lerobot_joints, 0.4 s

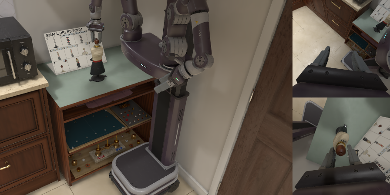R joints 75 15 28 117 0 20 64, 138 -475 1095, 0 1 -100, 66 -75 -1, 40. L joints 70 -1 33 114 -141 -69 -151, 252 331 1234, 42 -58 -70, -82 -58 -1, 69. Torso joints 895. Base. Camera 941 1085 1884, -52 -63 -58, -80 59 7
{"right_j1.pos": 74.7, "right_j2.pos": 15.0, "right_j3.pos": 28.4, "right_j4.pos": 117.3, "right_j5.pos": -0.1, "right_j6.pos": 19.7, "right_j7.pos": 63.8, "right_grip.pos": 42, "left_j1.pos": 70.0, "left_j2.pos": -1.5, "left_j3.pos": 32.7, "left_j4.pos": 114.4, "left_j5.pos": -141.0, "left_j6.pos": -69.4, "left_j7.pos": -150.9, "left_grip.pos": 74, "t1.pos": 894.8, "forward.pos": 0.0, "left.pos": 0.0, "turn_left.pos": 0.0}

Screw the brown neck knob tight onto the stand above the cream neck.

{"right_j1.pos": 74.6, "right_j2.pos": 14.6, "right_j3.pos": 28.7, "right_j4.pos": 117.4, "right_j5.pos": -0.6, "right_j6.pos": 19.4, "right_j7.pos": 13.1, "right_grip.pos": 42, "left_j1.pos": 70.0, "left_j2.pos": -1.5, "left_j3.pos": 32.7, "left_j4.pos": 114.4, "left_j5.pos": -141.0, "left_j6.pos": -69.4, "left_j7.pos": -150.9, "left_grip.pos": 74, "t1.pos": 894.8, "forward.pos": 0.1, "left.pos": 0.0, "turn_left.pos": 0.0}
